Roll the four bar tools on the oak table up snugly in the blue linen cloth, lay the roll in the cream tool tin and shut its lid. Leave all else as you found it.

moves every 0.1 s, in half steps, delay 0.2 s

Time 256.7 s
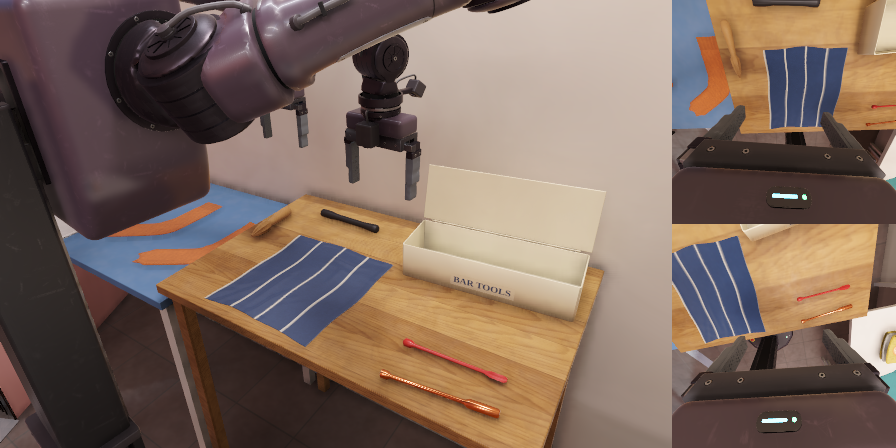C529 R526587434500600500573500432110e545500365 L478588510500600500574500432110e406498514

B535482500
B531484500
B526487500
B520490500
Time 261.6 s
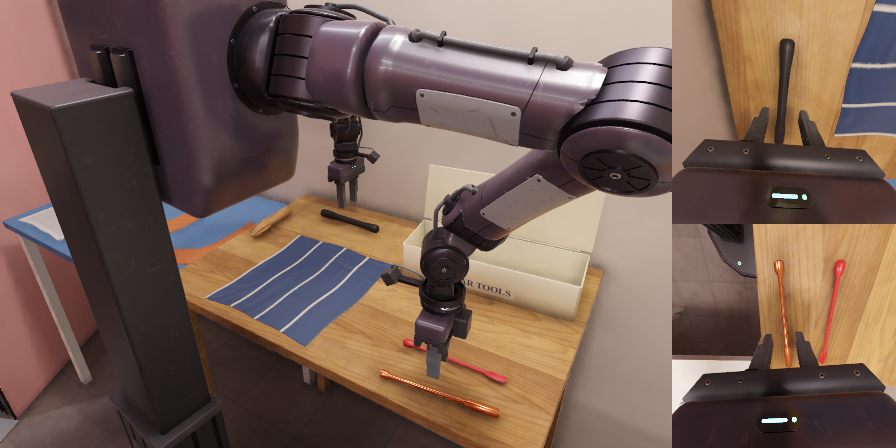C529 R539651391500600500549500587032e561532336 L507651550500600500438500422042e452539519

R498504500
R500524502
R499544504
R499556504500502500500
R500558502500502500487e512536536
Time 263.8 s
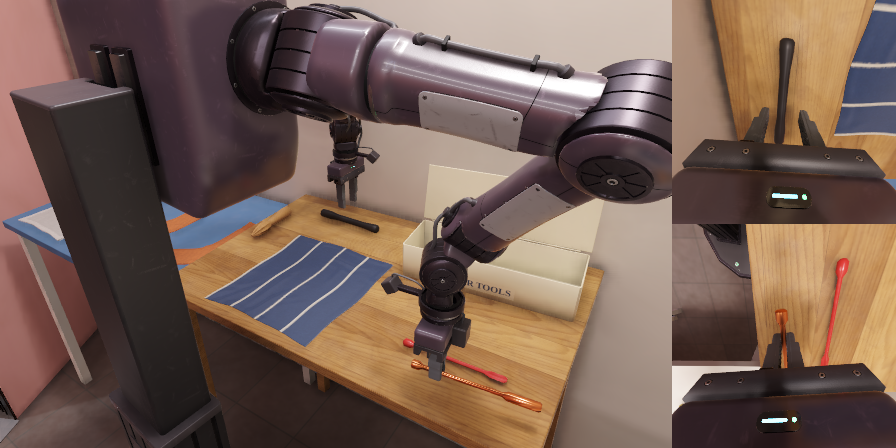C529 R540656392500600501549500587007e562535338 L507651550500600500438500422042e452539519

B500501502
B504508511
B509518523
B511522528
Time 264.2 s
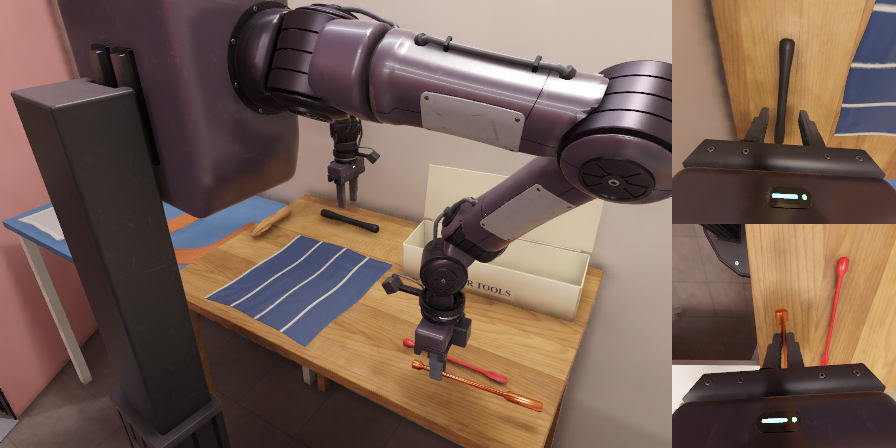C529 R540656392500600500549500587007e562535342 L506651550500600500438500421042e449539521

B508516521
R496496501
hold
hold
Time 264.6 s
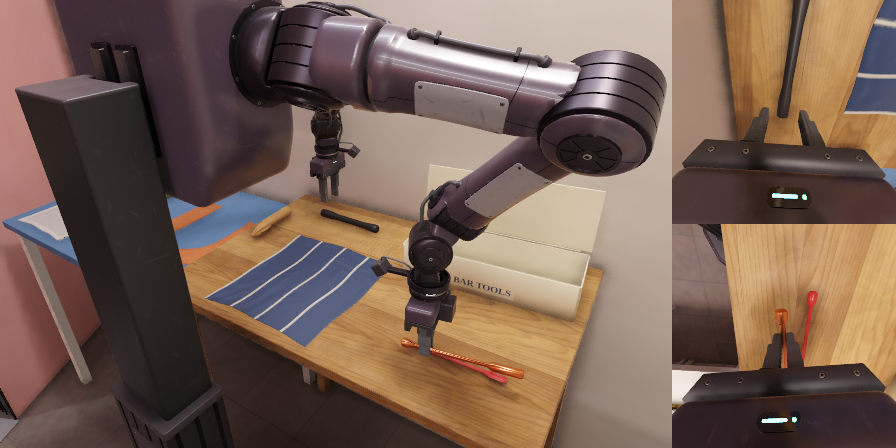C529 R536655410501600499543500591007e563535356 L492652565500600499444499417042e439540528

hold
hold
hold
hold
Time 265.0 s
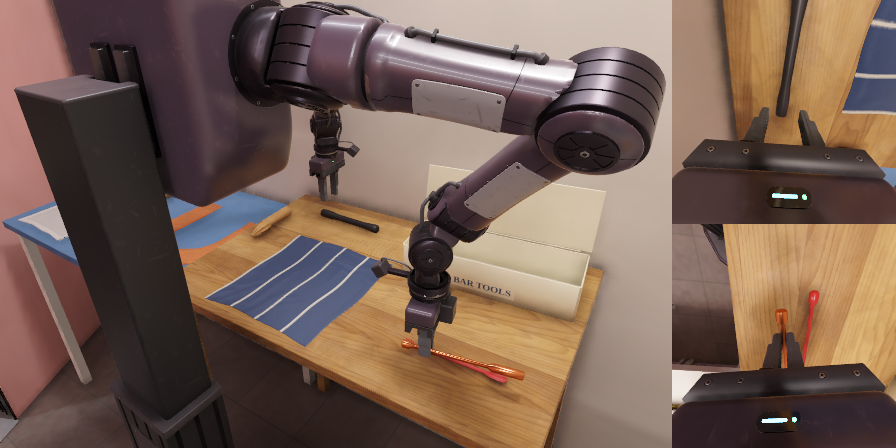C529 R538656404500600501543499590007e563535354 L494650560500600501443500418042e440539527

hold
hold
hold
R474498522 L524496476500504500500
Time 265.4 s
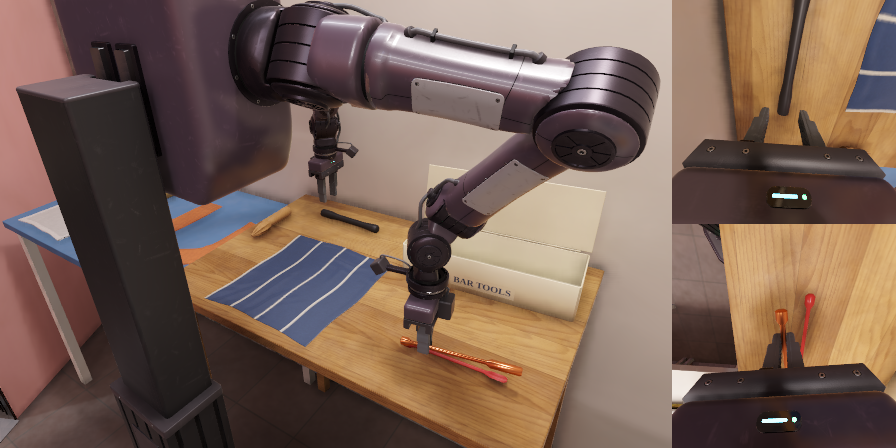C529 R537655407500600500543500590007e563535355 L493651563500600500444500417042e440540527

R447498550500504498500 L551498458500508500500
R432498568 L560498455500510500500
R423498575500504500500 L551498462500508500500
R419496574500506500500e512554617 L528498476
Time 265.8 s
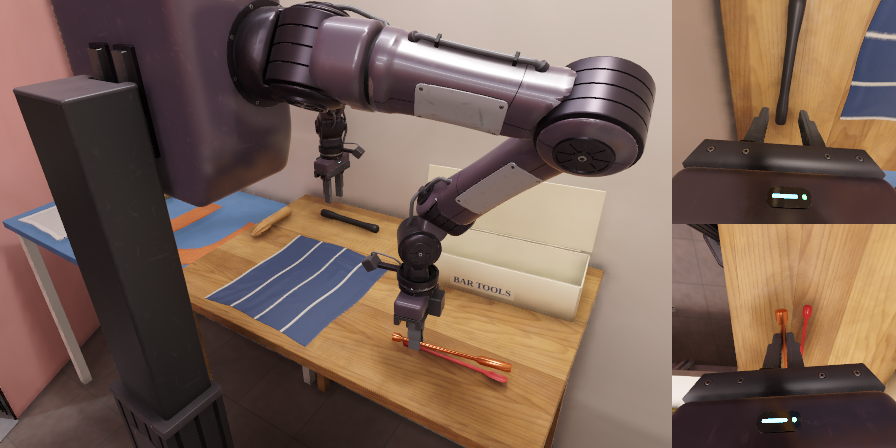C529 R530656413501600500545499589007e567542366 L501650556500600500440500420042e447540524

R420496572500506500500e498552623
R419496574500504500500
R419498574500504500500
R419498574500506498500
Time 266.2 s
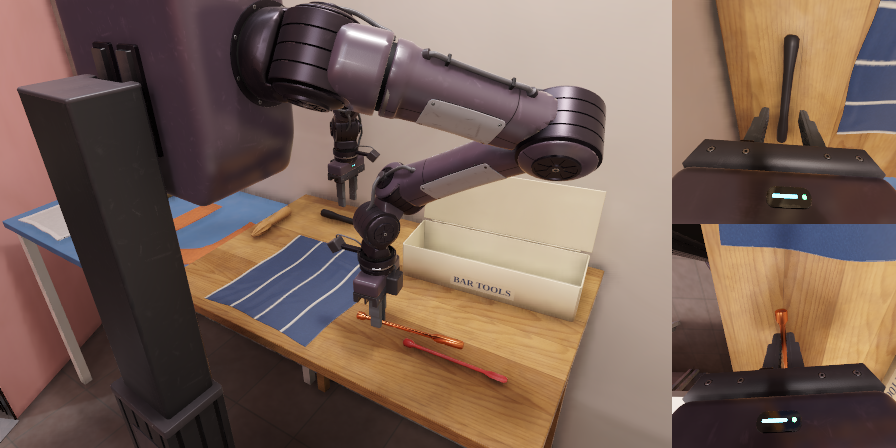C529 R516655428500600500548500588007e568551386 L507650552499600500438500421042e450541522

R421498574500506498500
R421498574500506500500e445532605
R421496574e439522600
R421496574500504500500e435504603
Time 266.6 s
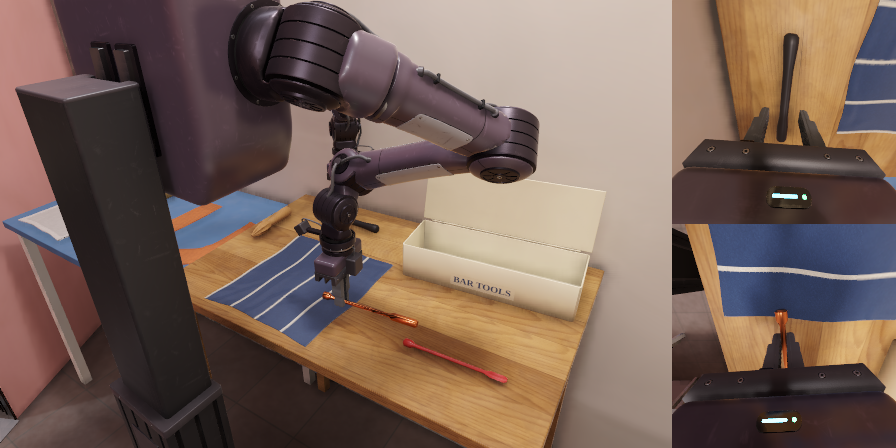C529 R496655447500600500552500586007e556564416 L507650552500600500438500421042e450541522

R420498572500506500500e430488606
R422498572500506498500e426484595
R423496573500504498500e421494574
R423496573500504500500e417500560
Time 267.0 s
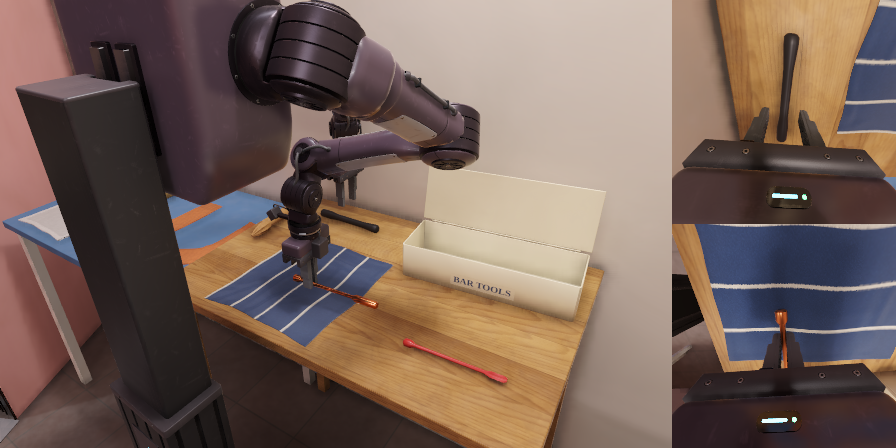C529 R479655464500600500555500583007e541563438 L507650552500600500438500421042e450541522

R426502567500504500500e417504547
R441526551502504500500e428512531
R462550532e444526507
R483552516
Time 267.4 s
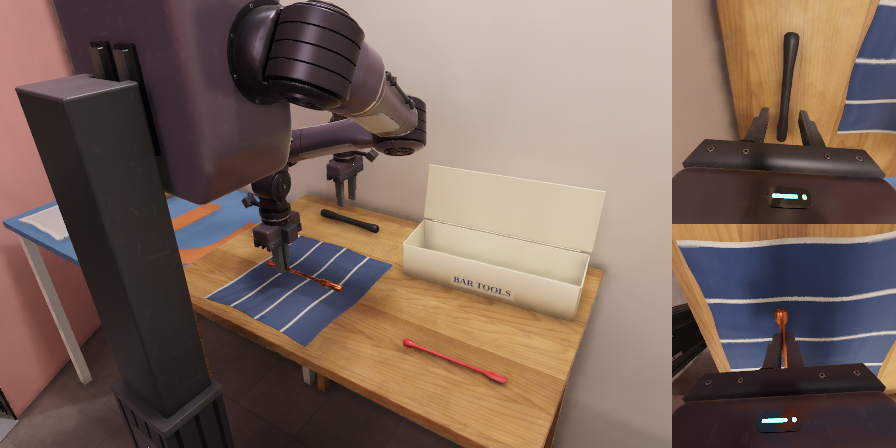C529 R463656480500600500558500582007e523565449 L506650552500600500438500421042e449541522

R498538502500502500510 L501496494
R505520495500502500509
R503504494500500500500
hold
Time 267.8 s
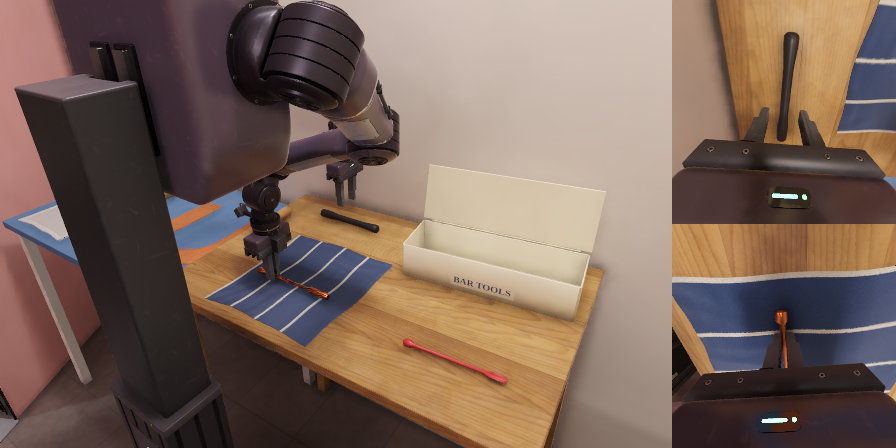C529 R459666484500600500559500581007e518569448 L506650552500600500438500421042e450541522

hold
hold
hold
hold
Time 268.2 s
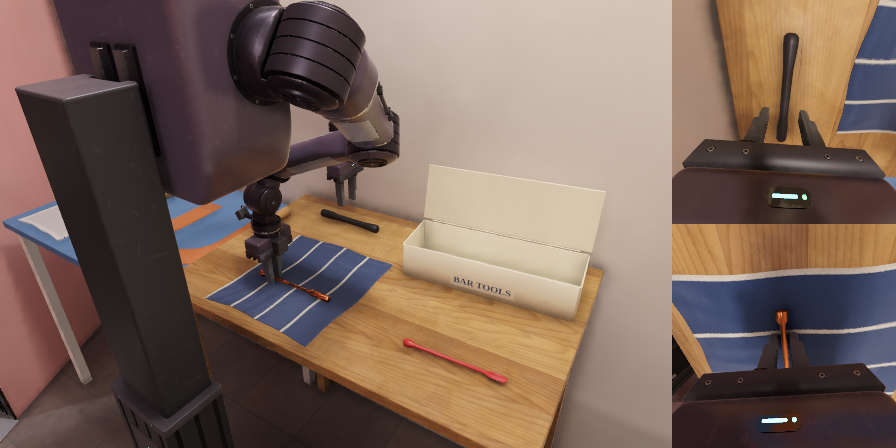C529 R460667484500600500559500581016e518569448 L506650552500600500438500421042e450541522

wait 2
R505500497 L501496496
L501496494
R503498496
L499498496
